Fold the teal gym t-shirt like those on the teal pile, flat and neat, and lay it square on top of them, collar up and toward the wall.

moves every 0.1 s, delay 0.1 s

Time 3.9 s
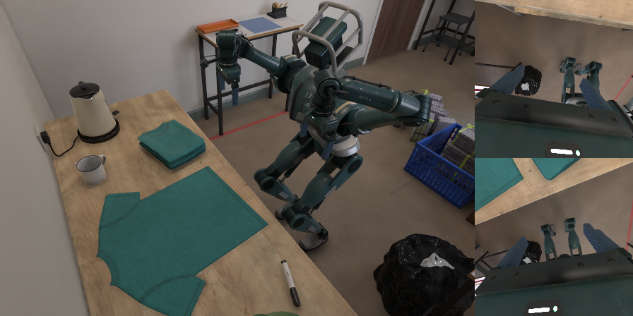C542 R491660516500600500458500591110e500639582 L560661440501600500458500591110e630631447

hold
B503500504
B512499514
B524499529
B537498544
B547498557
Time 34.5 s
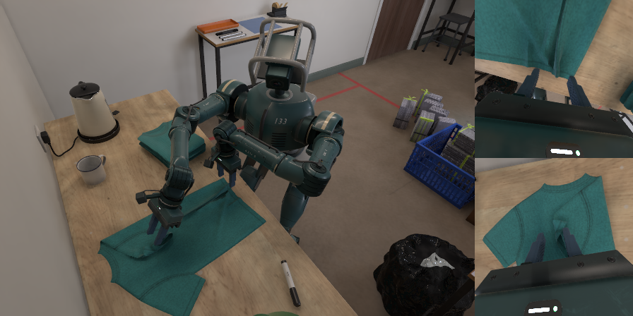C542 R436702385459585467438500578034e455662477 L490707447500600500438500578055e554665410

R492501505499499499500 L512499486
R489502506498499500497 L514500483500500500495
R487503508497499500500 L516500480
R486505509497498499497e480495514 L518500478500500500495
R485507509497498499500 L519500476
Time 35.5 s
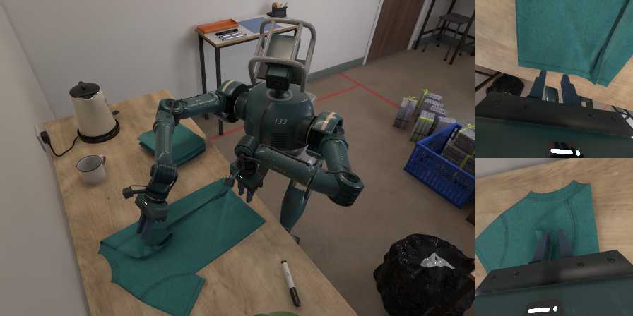C542 R424708391463582457434509574018e439661489 L508707426500600500438500578030e576668403

R494514500 L518510479
R495514500 L517514481500500499497
R496513499 L515516483
R497512500 L513515485
R498510500 L510513488
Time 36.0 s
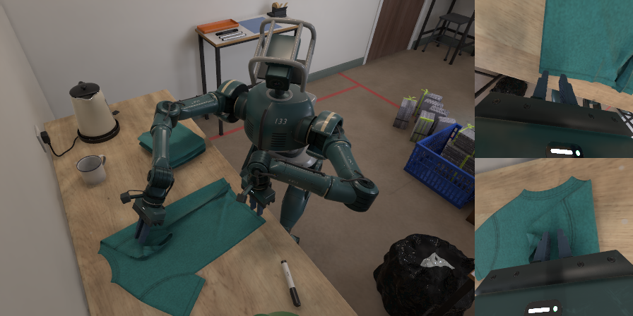C542 R421715392464582455433511573015e436665491 L516713416500600500438500579022e588673402

R499506500500500500497 L508511490
L504507494
R500501500
hold
hold
hold
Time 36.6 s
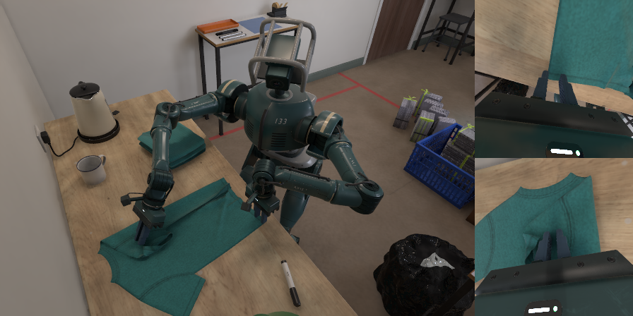C542 R421717392464582455433510573012e435666490 L519717413500600500438500579022e592675402

hold
R500502500
R500503500
hold
L500500500
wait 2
R501503498501501500510
R503503496502502501518
R504503495503502502500
R503503496503502502515
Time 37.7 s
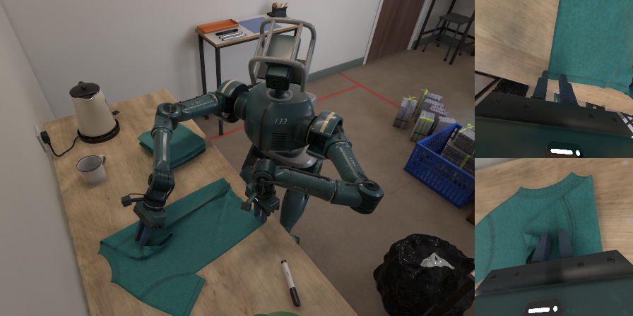C542 R422717391463582456434509574023e437666489 L519716413500600500438500579022e592675402

R502503497
R502503497502501501509
R503503496
R503503496501501500509
R503503496501501500500
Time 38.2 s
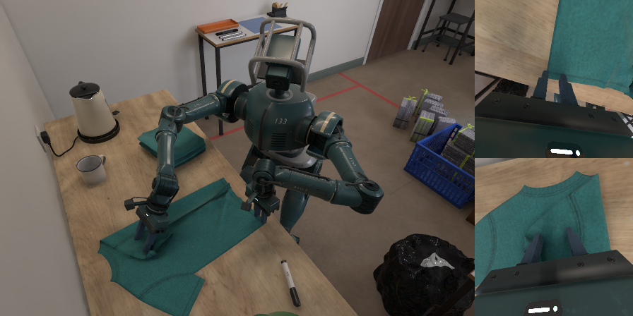C542 R423717389459582460435505576047e441667485 L519716413500600500438500579022e592675402

R503503496501501500509
R504503495
R503503496500501500509
R504503495
R503503496501501500509
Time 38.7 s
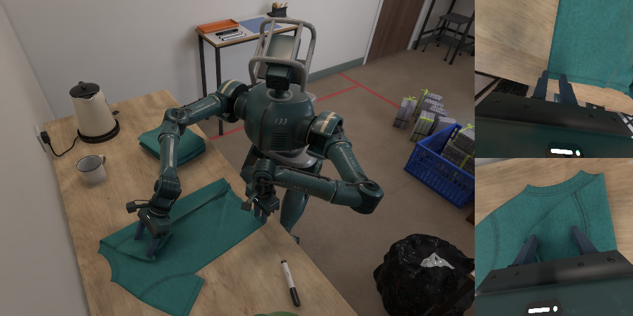C542 R425717387458582462436503577072e444667482 L519716413500600500438500579022e592675402

R504503495
R503503496500500500509
R504503496500500499500
R503503496500500499509
R504503495
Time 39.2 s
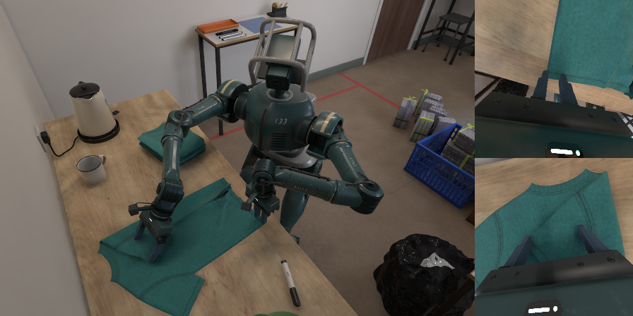C542 R426717385457582463437502577090e447668480 L519716413500600500438500579022e592675402

R503503496500501500509
R504503495
R503503496
hold
hold
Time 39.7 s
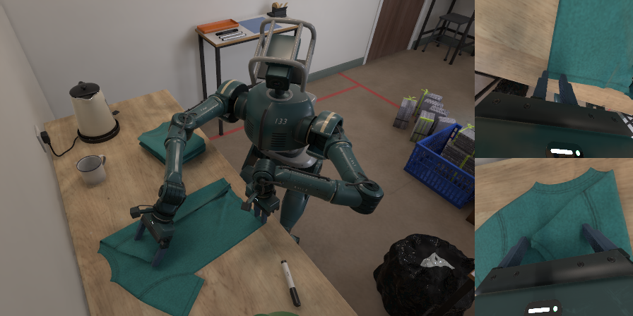C542 R428718383456582463437501578107e450669478 L519716413500600500438500579022e592675402

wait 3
R502497500500500499500
R502492501501500499500
R503486502501500499500
R502483505501500499494
R503484507501501499500
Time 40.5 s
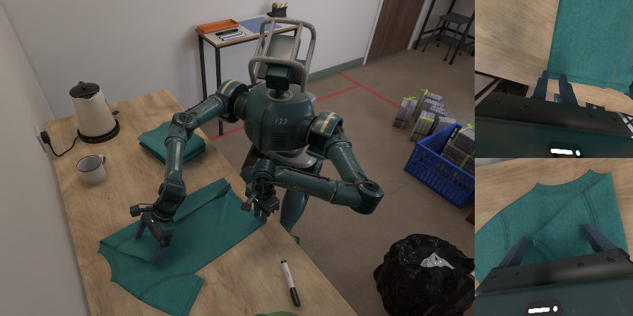C542 R429715383457583464437501578107e451668478 L519717413500600500438500579022e592675402

R504486509502501499491
R506489512502500497500
R508490515503500496492
R511492519503500495500
R515492523503500495492
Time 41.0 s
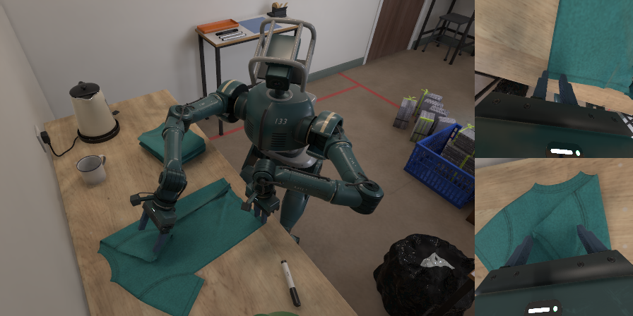C542 R431708389460586467438501578084e448662481 L519716413500600500438500579022e592675402

R517492528504500494500
R519493531504500493492
R522494533504499493500
R524495535504499493493
R525496536504500493500
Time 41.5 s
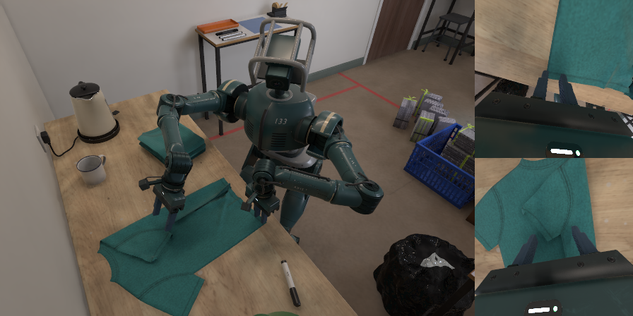C542 R441704403469591472437503578068e439656491 L519717413500600500438500579022e592675402

R526497537504500493492
R526499535504500492500
R526500533504499492492e490495516
R526503532504499492500e491496515
R526504533504500492492
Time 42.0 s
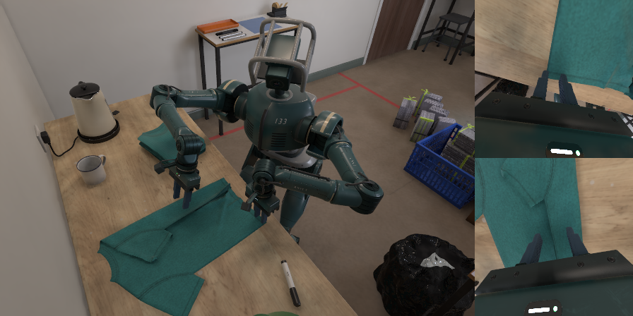C542 R454703421481596477437506577045e432653501 L519716413500600500438500579022e592675402

R526505532504500493500
R526506531504500493492
R526507529503500493500
R525507528503500493492
R523508526503499493500
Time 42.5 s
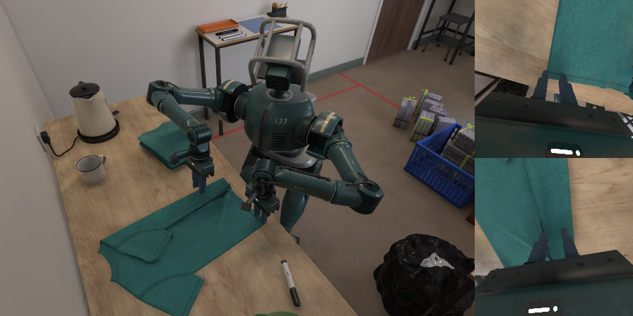C542 R467705437493598483438509578029e427653508 L519717413500600500438500579022e592675402

R522508523503499494492
R520508520503500494500e497501504
R519508517502500495500
R516509515502500496500
R514511512502500497500
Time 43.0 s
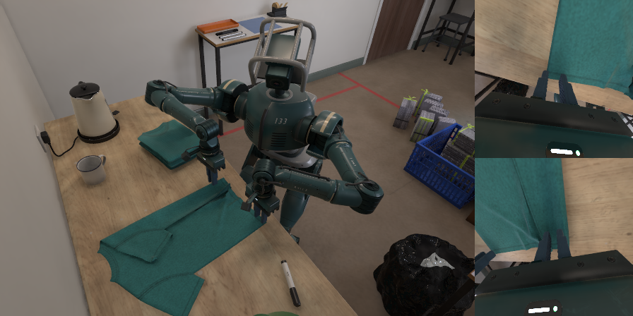C542 R478709449503599487438512578013e425654510 L519716413500600500438500579022e592675402

R512512510502500497500
R511512508
R509511506
R507509505501500499500
R504505503
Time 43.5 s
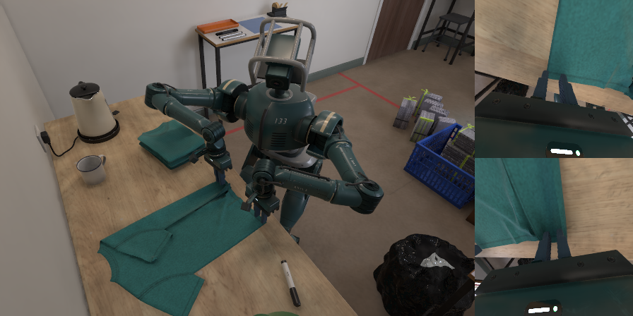C542 R484715454507599489439513578013e424657509 L519717413500600500438500579022e592675402

R501502501
hold
hold
R500501500 L500502500
R500502500 L500504500
R500503500 L500507500
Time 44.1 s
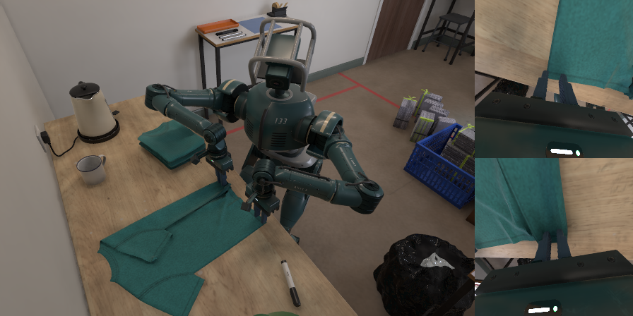C542 R485717455508599490439513578013e424658509 L519717413500600500438500579022e592675402

R500504500 L500508500
R500504500 L500508500
R500504500 L500508500
R500504500 L500507500
R500503500 L500505500
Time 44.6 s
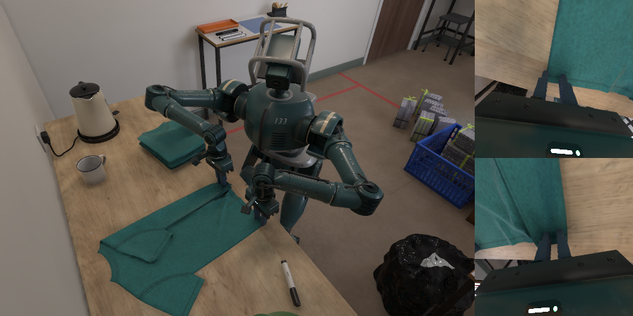C542 R485718455508599490439513578013e424658509 L519721413500600500438500579022e593677402

L500503500
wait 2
R499502501
hold
R498502502 L501502499
R497502503 L502502498
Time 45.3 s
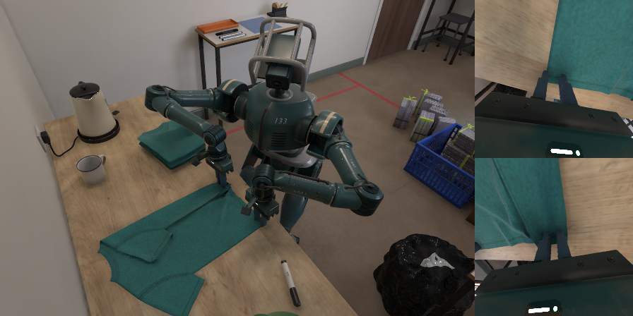C542 R485719455508599490439513578013e424659509 L519721413500600500438500579022e593677402

R497502503 L502502498
R497502503 L502502498
R496502504 L502502498
R496502504 L502502497
R497502503 L502502497
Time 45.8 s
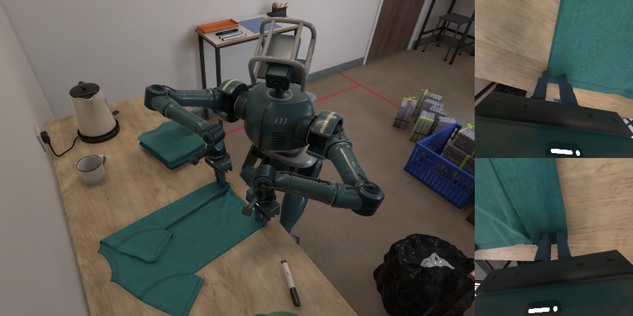C542 R484719456508599490439513578013e423659511 L520721412500600500438500579022e594678402

R497502503 L503502497
R497502503
hold
hold
R499502501 L501502499
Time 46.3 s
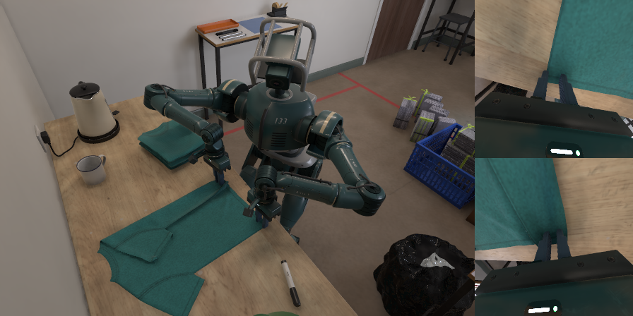C542 R483719457508599490439513578013e422659512 L520721412500600500438500579022e594678402

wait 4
R499502500501500500509
R500502499503500502500
R502503497505500504513
R503503496504500504500
R503503496503500503509
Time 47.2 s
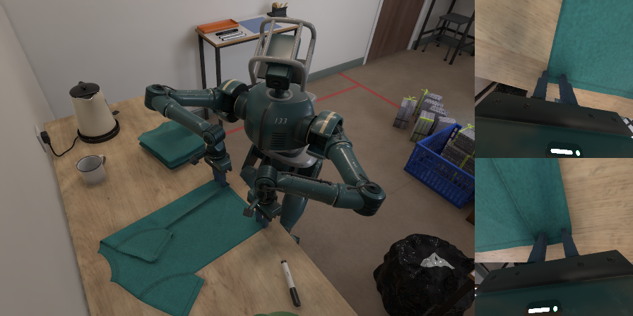C542 R483719457505600494438508578030e424659510 L520721411500600500438500579022e594678402

R503502496502500501500
R503502496502500501509
R503502496e505498494
R503502496501500500509e504498495
R503502496e504497496
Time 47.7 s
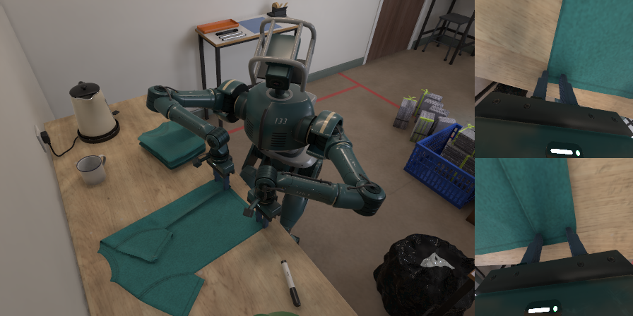C542 R485719455502600497438504578050e427657505 L520721411500600500438500579022e594678402

R503502496501500500509e504500494
R503502495e503500495
R503502496500500500509e503501495
R503502496
R503502496500500500508
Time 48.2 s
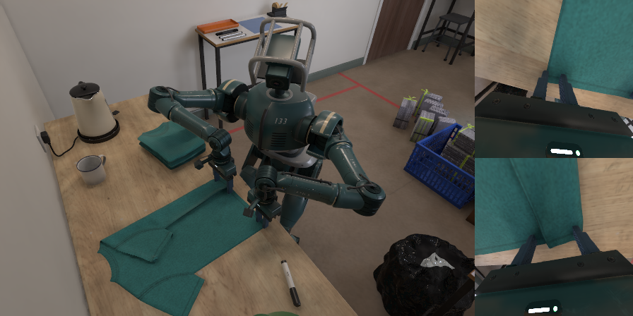C542 R486719453502600498438503578072e429656503 L520721411500600500438500579022e594678402

R503502495500500500500
R503502496
R502502497
hold
hold
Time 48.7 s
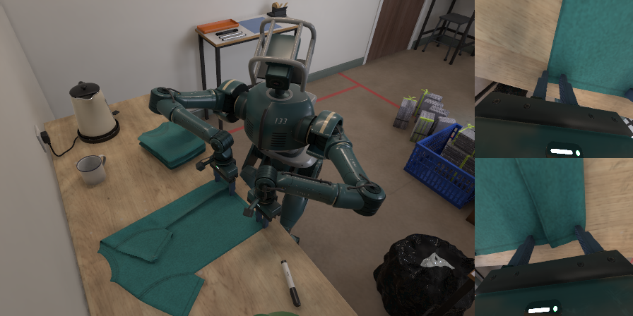C542 R488719451501600498438502578080e430656500 L520721411500600500438500579022e594678402

L499502501500500500495
L499502502500500500490
L498502502
L499502502499500500494
L498502503500500500494
L498502503
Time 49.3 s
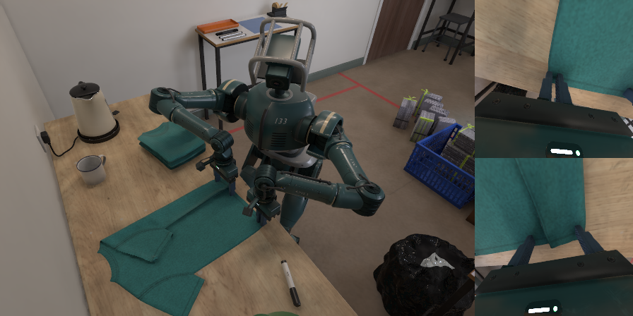C542 R488719451501600499438502578080e430656500 L520721412500600500438500578004e594678402

L498503502500500499495
hold
L500502500500500500500
hold
hold
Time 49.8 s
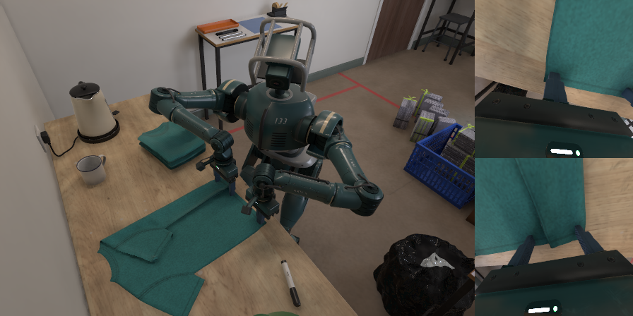C542 R488719451501600498438502578080e430656500 L519721413500600500438500578000e593678402

R499497498500500500500 L500501500
R497493497 L500499500
R495488495499500501500 L500497499
R494484495499500502496 L500494499500500500534e502495500
R493484493 L501493499e500492501
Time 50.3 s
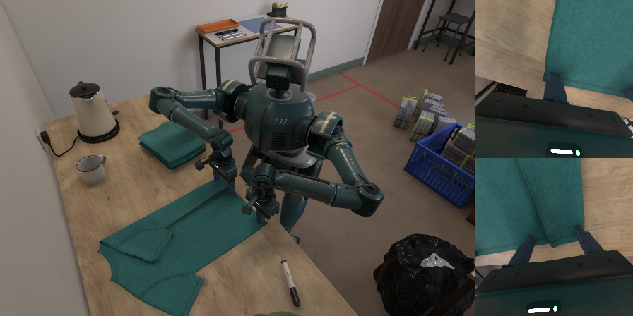C542 R486717450500600499438501578080e431655501 L519721413500600500438500579000e593677402

R491486492500500502496 L501493499e500493501
R488488490499500504500 L501493499e501498500
R487488487497500505495 L501492499e500498500
R484491483496500505500 L501495499e501499500
R481493480495500505496 L501497499e501500500
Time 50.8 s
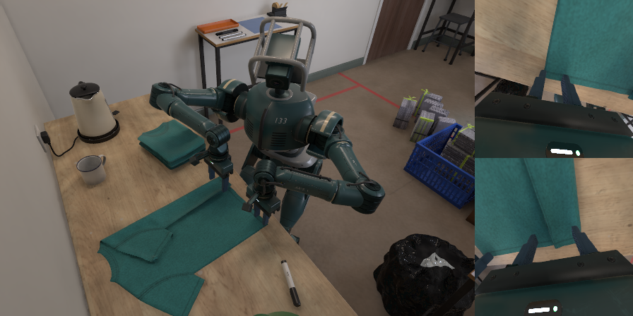C542 R481709446495600496438500578067e432651501 L520717413500600500438500579034e593675402

R479491476495500506500 Le501499500
R479492474495500506495
R477493471495500507500
R475493468495500507496
R475494467495500507500
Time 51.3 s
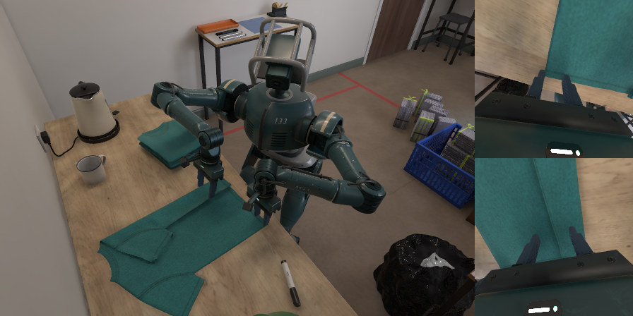C542 R471705433485598488438500579058e434650499 L520716412500600500438500578034e593675403

R475496467494500507496
R476497467494500507500
R477498467494500507495
R479500468494500506500
R480501469495500506496e511502489
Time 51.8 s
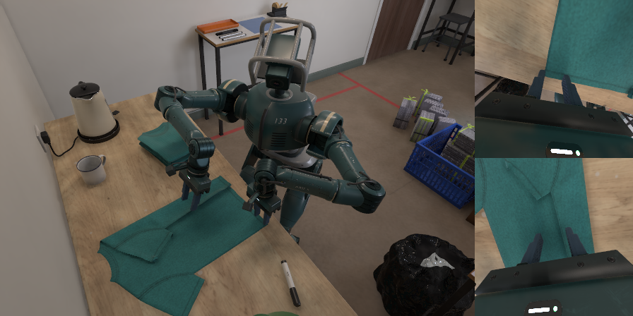C542 R458702416473594479438500579045e438651494 L520716412500600500438500579034e593675403

R481502470495500506500
R482502471495500506495
R483504472495500505500
R484505473496500505500
R486505474496499505500
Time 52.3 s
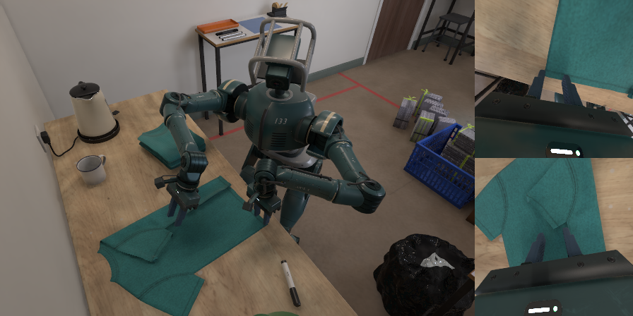C542 R448703401464589472439500579036e444654487 L520716412500600500438500579034e593675403

R487505475496499505500
R488505478496500504500
R490506480497500504500
R491505482497500503500
R493505484497500503500
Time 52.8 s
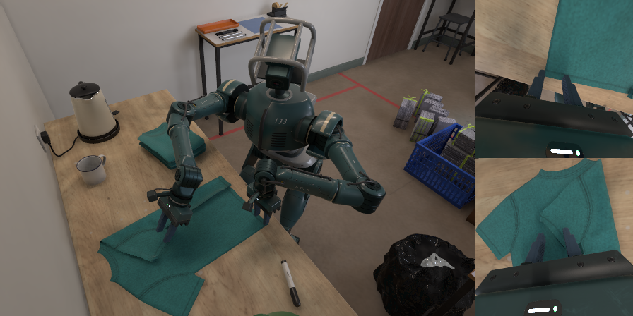C542 R441706389458584467438500579036e451660480 L520716412500600500438500579034e593675403

R493503487498500503500
R495503490498500502500
R497502494
hold
hold
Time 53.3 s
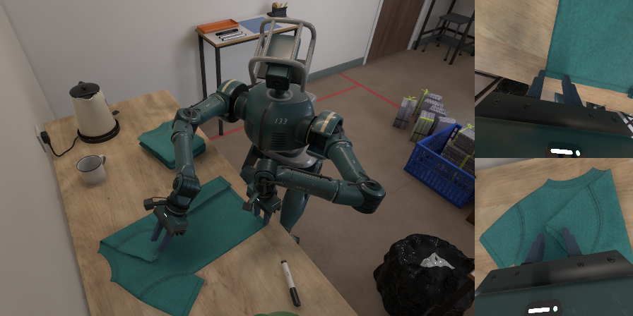C542 R439708382455582464438500579036e455663477 L520716412500600500438500579034e593675403

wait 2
L499500501 B500501500
L498500502 B500502500
L498500503 B501504500
L498500504 B502505500
L497500505 B503506500
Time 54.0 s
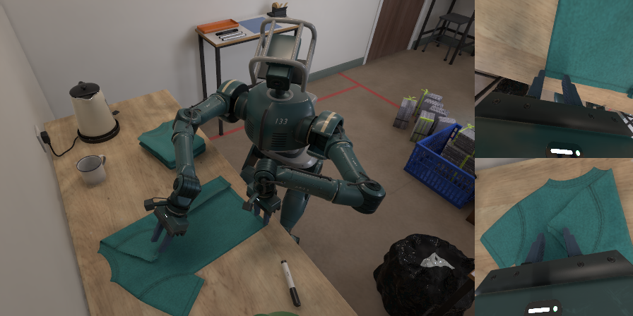C542 R439708382455581464438500579036e456663476 L520716413500600500438500578034e593675402

L495500506 B503507500
L495500508 B503508500
L495500509 B504509500
L494500509 B504510500
L493500509 B505511500
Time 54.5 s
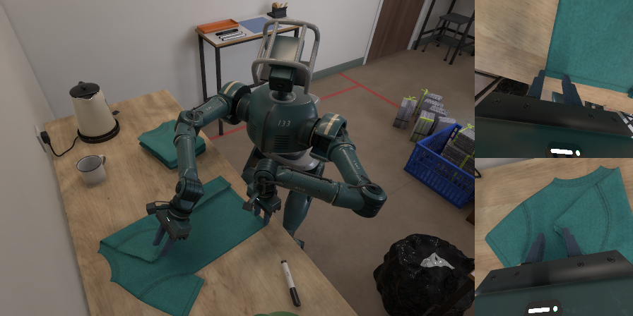C542 R441708378454581464438500579036e458663473 L520716413500600500438500578034e593674398

L493500511 B505511500
L493500512 B505512500
L492500512 B505513500
L492500512 B506514500
L492500513 B507515500
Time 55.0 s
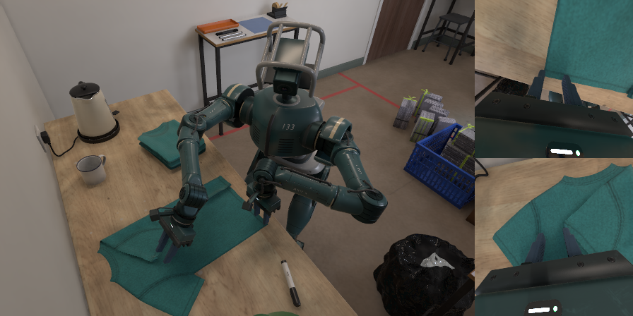C542 R445708373455581464438500579036e461663467 L520716413500600500438500578034e591674393

L491500514 B507515500
L491500514 B507516501
L491500514 B506516501
L490500515e486494502 B507516500
L490500515 B507516500
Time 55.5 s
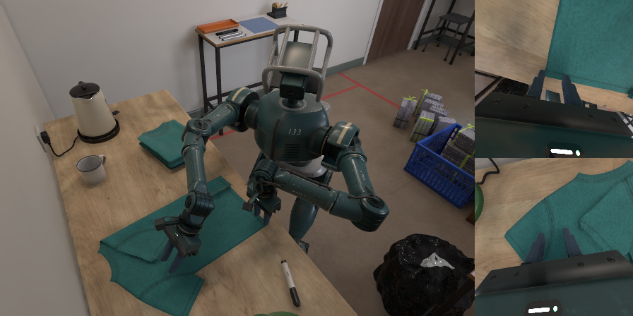C542 R450708365455581464438500579036e466663459 L520716412500600500438500578034e590673386

L490500515 B507516500
L491500515 B507516500
L491500515 B507516500
L490500515 B507516500
L491500514 B506516500
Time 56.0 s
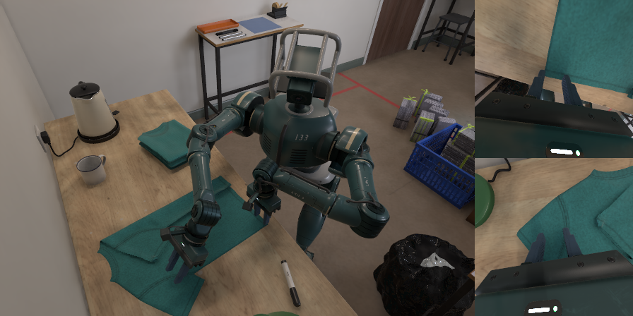C542 R455708358455581464438500579036e471663452 L520716413500600500438500578034e587671379

L491500514 B506516500
L491500514 B506516501
L491500513 B507515501
L492500513 B506514500
L492500512 B506513500
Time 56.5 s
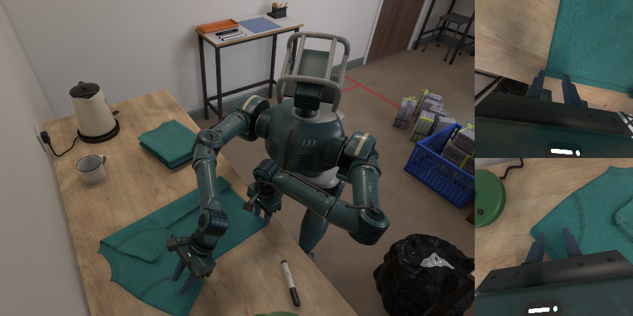C542 R460708350455581464438500579036e476663444 L520716412500600500438500578034e584671374

L493500511 B505512500
L493500510 B505512500
L493500510 B505511500
L494500510 B505510500
L495500508 B504509500
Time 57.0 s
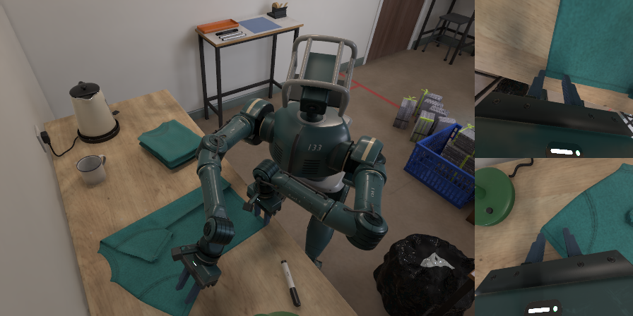C542 R464708344455581464438500579036e480663439 L520716412500600500438500578034e582670370

L495500507 B503508500
L496499506 B503507500
L497500506 B502506500
L497500504 B502505500
L498500503 B501504500
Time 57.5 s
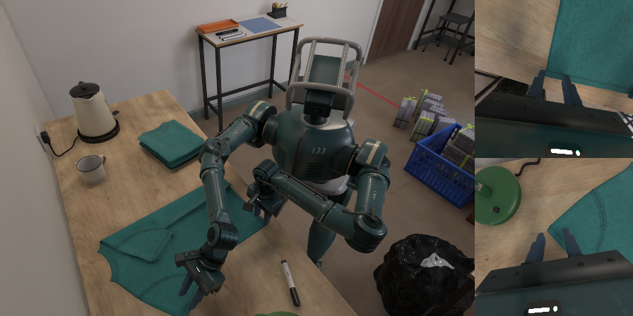C542 R466708341455581464438500579036e482663435 L520716412500600500438500578034e581670368

L499500502
hold
L500500501
hold
hold
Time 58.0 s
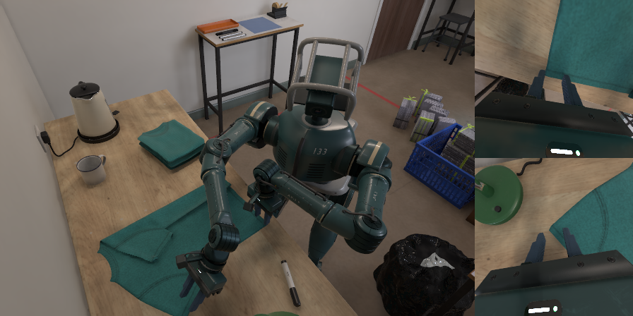C542 R467708340455581464438500579036e483663434 L521716412500600500438500578034e581670367

R498501500 L500501500
R496503500 L499502500
R494506500 L499504500
R493508500500500501500 L499505500
R492509500 L499506501
R492511500499500501500 L498506501
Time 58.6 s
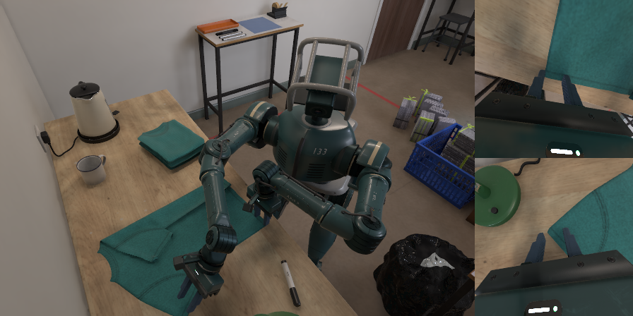C542 R464710340454581464438500579036e482665434 L520717412500600500438500578034e580671367

R493512500 L498507501
R495512500 L498507500
R497511499 L499506500
R498511499 L499505500
R499508499 L499504501
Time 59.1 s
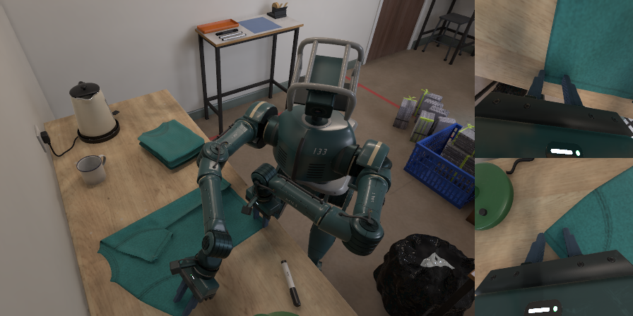C542 R461716340453581463438500579036e480668434 L519721413500600500438500578034e580672367

R500506500
L499502500
hold
R500503500
hold
R500503500500500500495 L500502500500500500495
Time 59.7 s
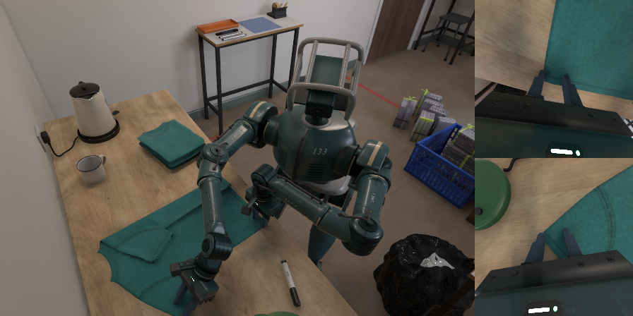C542 R461718339453580463438500579036e480669434 L519721413500600500438500578034e579673368

R499503501 L499502500
R498503502501500500493 L499502501500500499493
R498503502 L498502501
R498503502501500500496 L498502501500500500496
R498503503 L498502502
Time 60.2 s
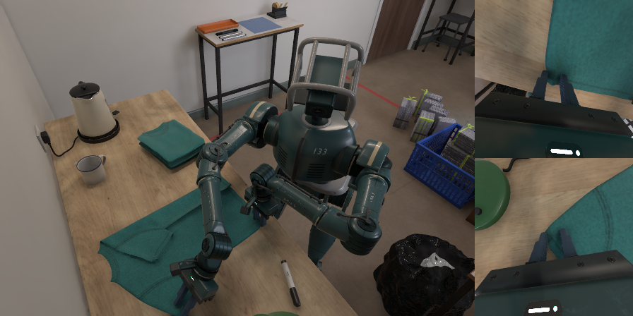C542 R461718340453580463438500578023e480668435 L519721414500600500438500579021e579673368

R497503503500500499495 L499502501500500500496
R497503503 L498502502
R498503503501500500495 L498502501500500499495
R498503502501500500500 L498502502
R497503502501500500494 L499502502500500500494
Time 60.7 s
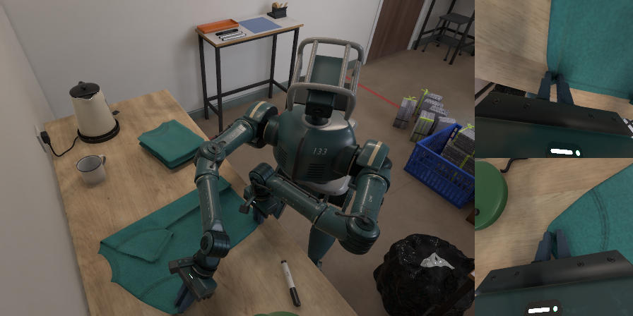C542 R460718341453580463438500578013e478668436 L518721415500600500438500579012e577673368

R497503503500500500494 L498502502500500500494
R497503504 L497502502
L498502502
R498503502501500499500
hold
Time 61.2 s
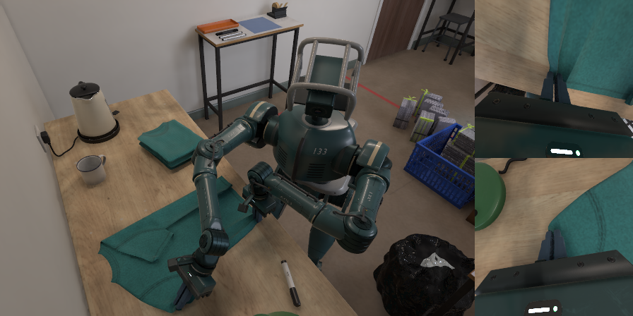C542 R459718342453580462438500578004e476667437 L517721416500600500438500578005e576673369

hold
hold
R499497501 L499500501
R498491502 L499497501
R497486503 L499495501
R497484504 L499494501
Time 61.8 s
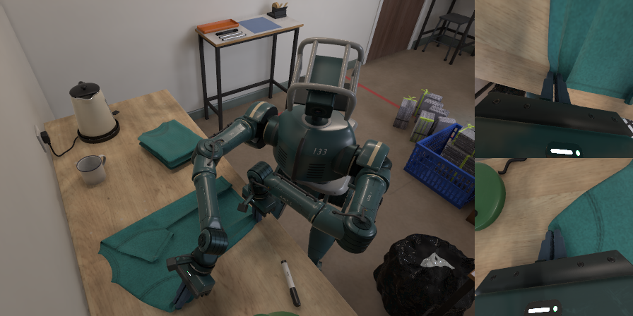C542 R458717343453580463438500578004e476666438 L517721416500600500438500578005e576672369

R496483505 L499494502
R495483506 L498494503
R494483508 L498494503
R492482509 L497494503
R491482511 L497494504
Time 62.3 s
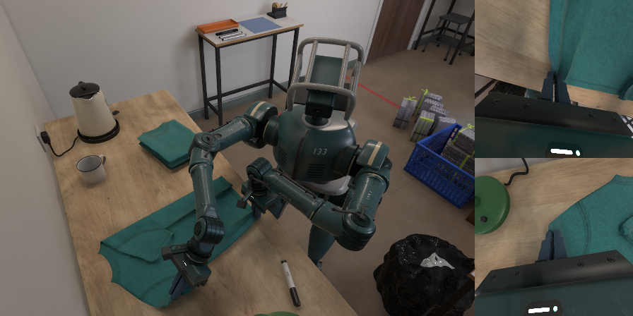C542 R456708346453580463438500578004e473661441 L516718417500600500438500579005e575671370

R490482512 L497494505
R489483514 L496494505
R487483516 L495494506
R485484518 L495494507
R484486520 L495495508
